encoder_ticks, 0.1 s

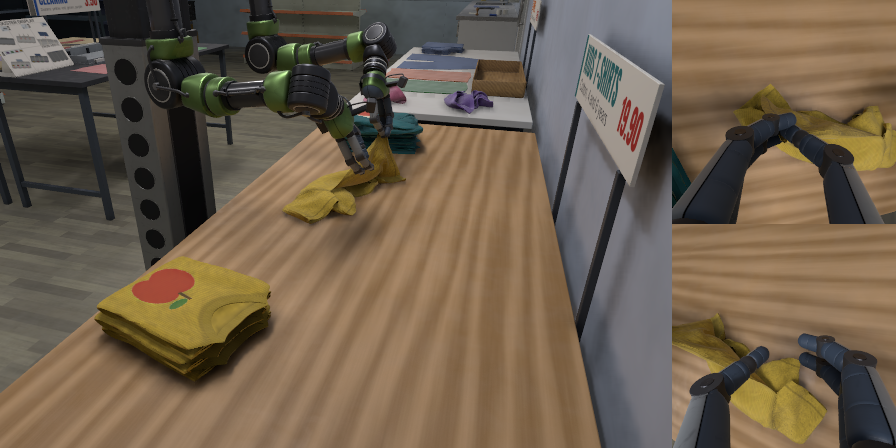R joints 14 -5 105 61 -99 64, 495 -167 141, 41 33 -85, 26 -93 -24, 32, tips 0 -25 145, 12 24 147, -12 24 147. L joints -7 -2 107 46 -92 86, 486 76 136, 26 -15 -96, -22 -97 9, 0, tips 0 4 144, 12 4 144, -12 -6 146. Torso joints 727. Base. Camera 736 -1169 504, -26 85 -45, 96 29 0
2210,1996,3237,2744,922,2775,32,0,-25,145,12,24,147,-12,24,147,1970,2023,3264,2576,1005,3026,0,0,4,144,12,4,144,-12,-6,146,727,0,0,2048

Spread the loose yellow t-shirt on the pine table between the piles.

2175,1995,3241,2737,951,2795,32,0,-25,146,12,24,147,-12,24,147,2024,1981,3321,2589,974,2998,0,0,-26,123,12,25,131,-12,19,132,727,0,0,2048
